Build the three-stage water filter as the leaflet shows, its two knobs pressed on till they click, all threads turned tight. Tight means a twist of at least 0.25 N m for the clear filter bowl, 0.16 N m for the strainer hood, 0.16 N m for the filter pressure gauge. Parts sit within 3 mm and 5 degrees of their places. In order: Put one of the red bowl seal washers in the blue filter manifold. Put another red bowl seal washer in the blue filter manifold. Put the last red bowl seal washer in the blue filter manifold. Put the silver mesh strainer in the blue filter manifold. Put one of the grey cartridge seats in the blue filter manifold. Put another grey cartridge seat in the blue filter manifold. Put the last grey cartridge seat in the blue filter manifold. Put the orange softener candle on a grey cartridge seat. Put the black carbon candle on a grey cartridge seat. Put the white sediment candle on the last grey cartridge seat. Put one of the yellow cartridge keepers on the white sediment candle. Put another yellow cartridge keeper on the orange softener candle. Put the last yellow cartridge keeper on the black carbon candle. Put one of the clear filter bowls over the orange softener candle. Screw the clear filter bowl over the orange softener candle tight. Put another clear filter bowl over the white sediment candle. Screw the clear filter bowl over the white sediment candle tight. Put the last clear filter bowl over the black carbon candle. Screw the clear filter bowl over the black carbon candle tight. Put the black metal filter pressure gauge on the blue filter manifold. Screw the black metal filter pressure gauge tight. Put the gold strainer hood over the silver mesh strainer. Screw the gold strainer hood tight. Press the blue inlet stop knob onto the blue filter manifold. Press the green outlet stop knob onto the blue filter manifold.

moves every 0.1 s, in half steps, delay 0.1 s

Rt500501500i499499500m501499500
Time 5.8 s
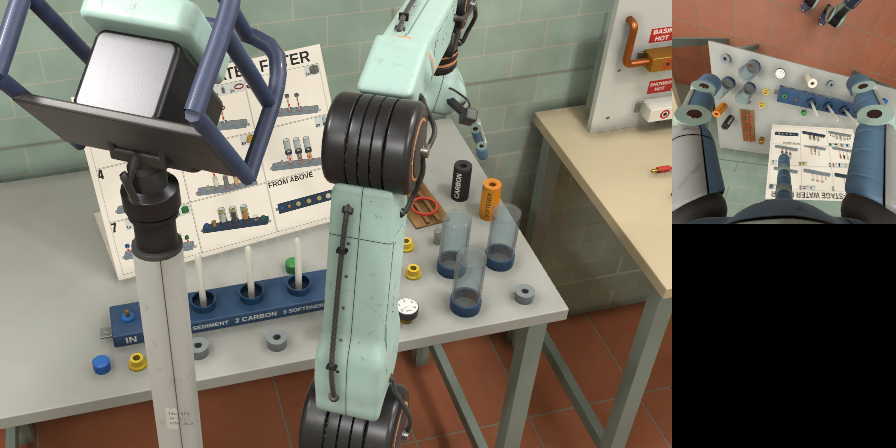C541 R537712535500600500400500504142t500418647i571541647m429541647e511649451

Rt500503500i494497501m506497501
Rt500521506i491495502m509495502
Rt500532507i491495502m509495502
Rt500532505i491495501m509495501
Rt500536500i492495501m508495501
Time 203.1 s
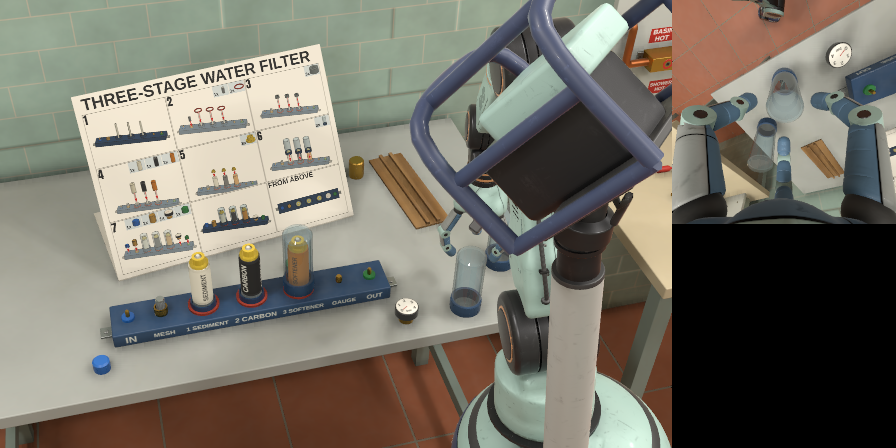C541 R563778555500600501426500568069t500458646i537521646m463521646e562652496

R498536507
R499538504
R500530500
R501520497
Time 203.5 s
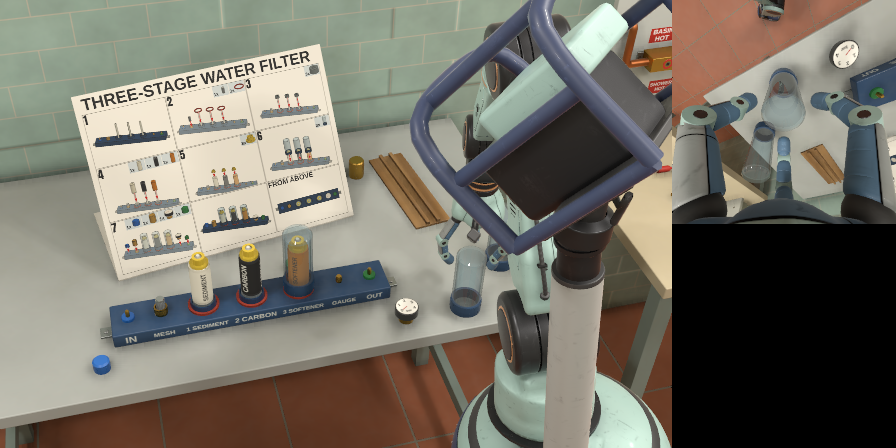C541 R563786557500600500426500567069t500458646i537521646m463521646e561654503

R502510499
R500504500
hold
hold
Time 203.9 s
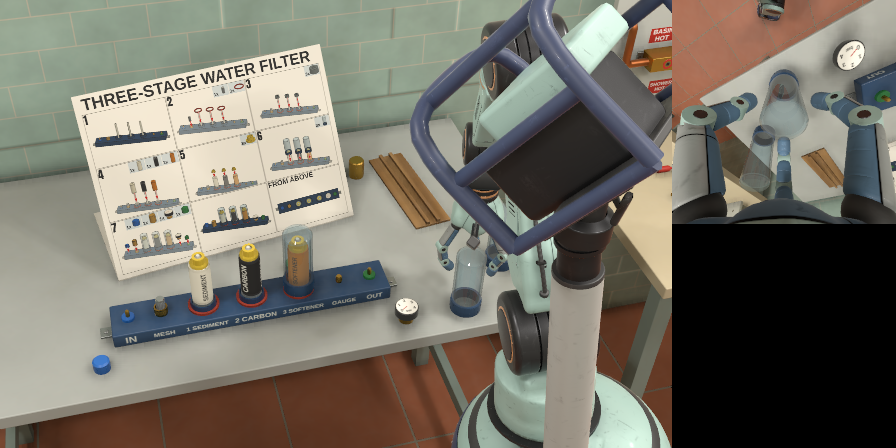C541 R563788556500600500426500567069t500458646i537521646m463521646e561655504

Rt500505500i496498500m504498500
R500500500500502500500
Rt500505500i496498500m504498500
Rt500505500i496498500m504498500
Rt500505500i496498500m504498500
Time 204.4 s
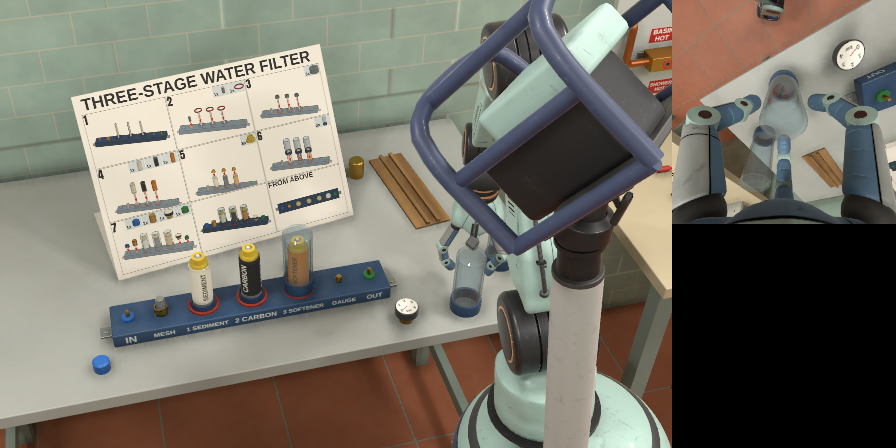C541 R563788556500600500426500568059t500463647i533519647m467519647e561655504

Rt500505500i496498500m504498500
Rt500505500i496498500m504497500
R500500500500498500500t500499500i496497500m500499500
Rt500499500i496497500
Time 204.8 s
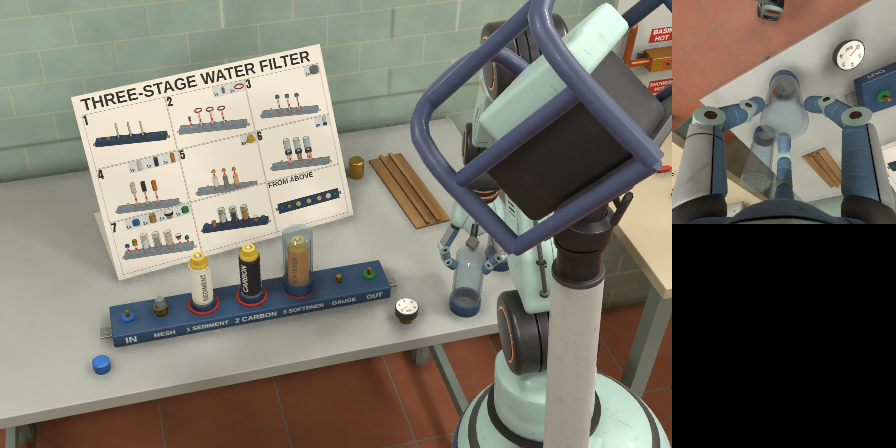C541 R563788556500600500426500567052t500467647i529517647m470518647e561655504

Rt500505499i496497499m505497499
Rt500512497i490494496m514493496
Rt500518494i483491493m521489492
R498496501t500517494i482490492m520488492
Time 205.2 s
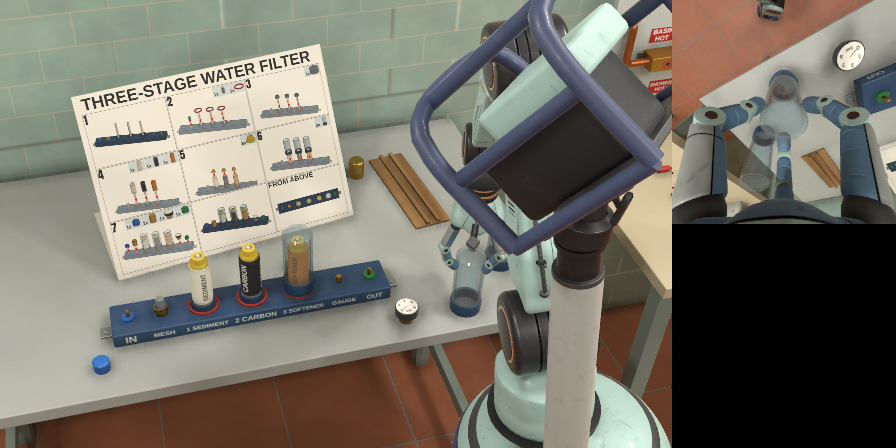C541 R563788556500600500426500567049t500468647i528516646m471518647e561655504

R489484497500494500500i482490492
R473468494500488500500m519487492
R450450489500476500500
R432438485500462500500
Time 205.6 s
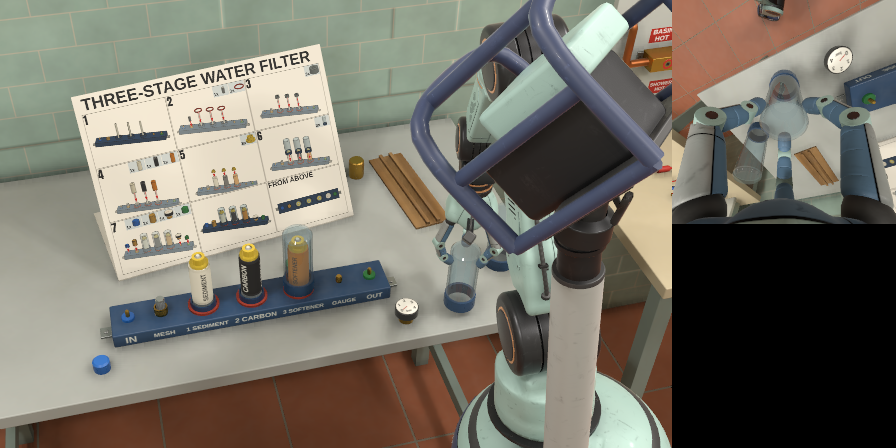C541 R556781555500600501419500559048t500469646i527516646m471517646e560652498

R420432482498448501500
R416432482498436501500
R415434484498428501500
R415436484498422501500
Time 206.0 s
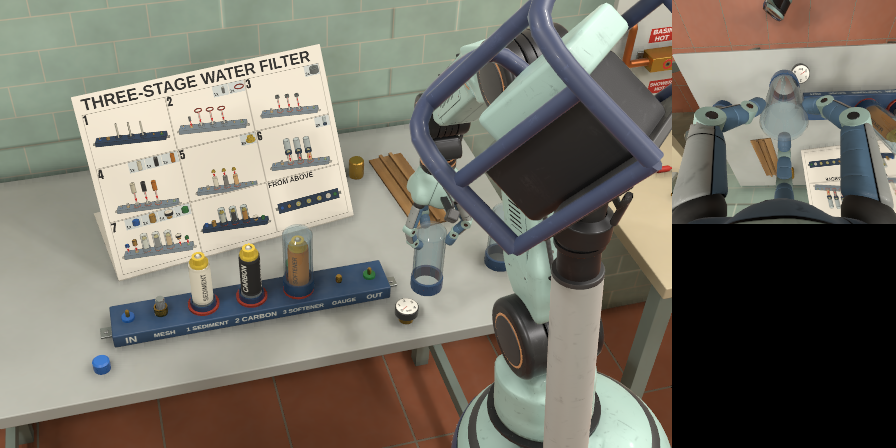C541 R538766552501600500401501517048t500469646i527516646m471517646e558649486

R415436484498422501500
R413436485499422503500
R410438488499420503500
R408442491499420503500
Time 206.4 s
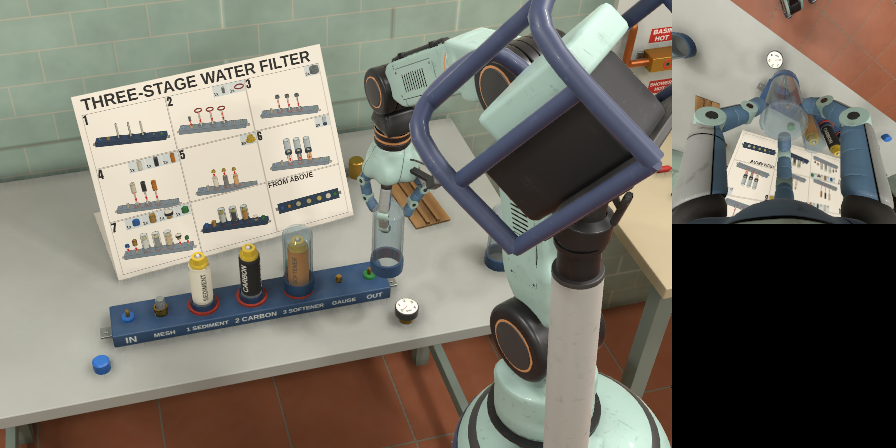C541 R519752549501600500410501457048t500469646i527516646m471517646e557649482

R406446491498422501500
R403450493498422501500
R399462496499422503500
R394472498499422503500
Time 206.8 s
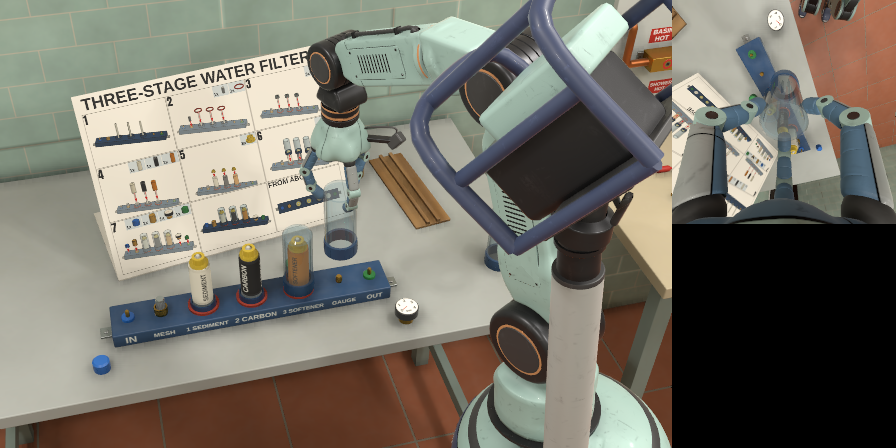C541 R497741547501600500450500413048t500469646i527516646m471517646e551651486

R394484500499424503500
R391494501501422502500i483490493m519486492
R389504503501420502500
R391510503499422503500
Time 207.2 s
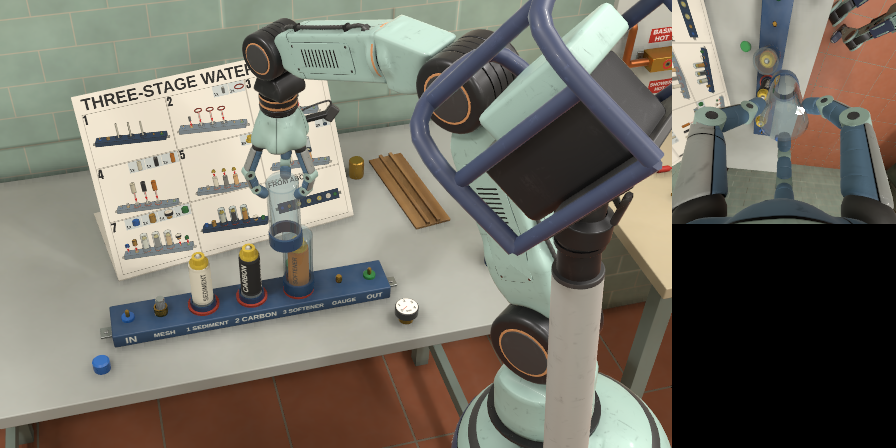C541 R473739548501600500508500400048t500469646i527516646m471517646e538657493

R392518505499426503500
R394522506501432502500
R401522506501444502500
R413522506499456503500
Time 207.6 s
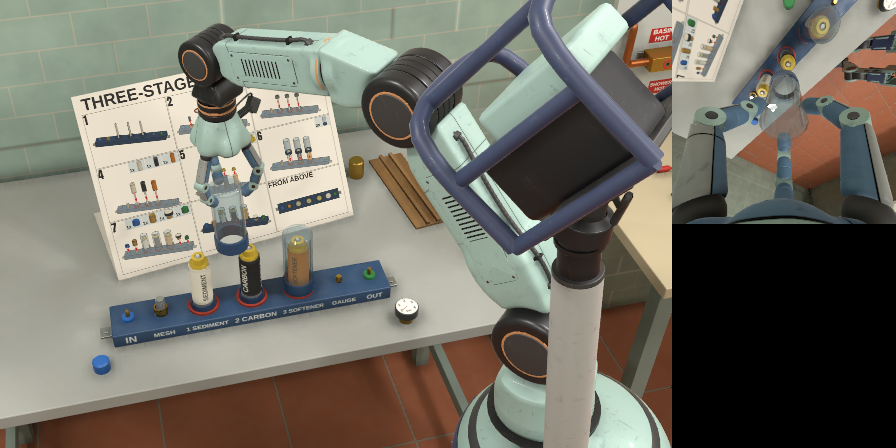C541 R450743549501600500556499417048t500469646i527516646m471517646e521670501

R438518504499470503500
R463514504501482502500
R484506501
hold
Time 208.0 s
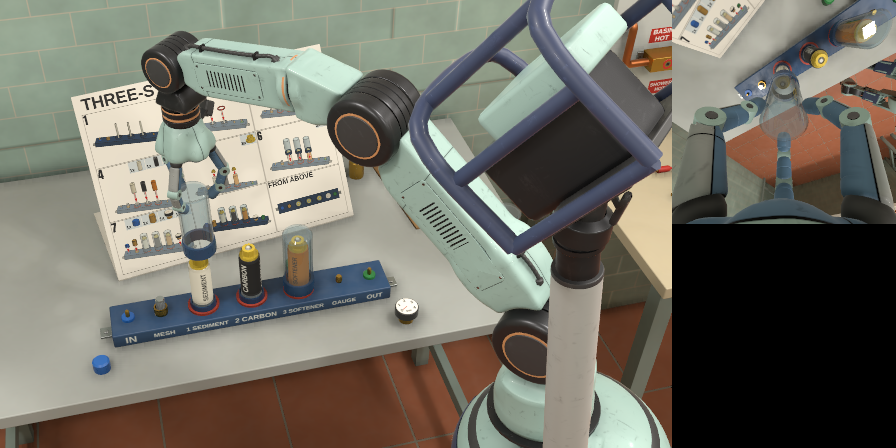C541 R440746550501600500568499427048t500469646i527516646m471517646e514678504

R500500500
hold
hold
R499508498
R499518496
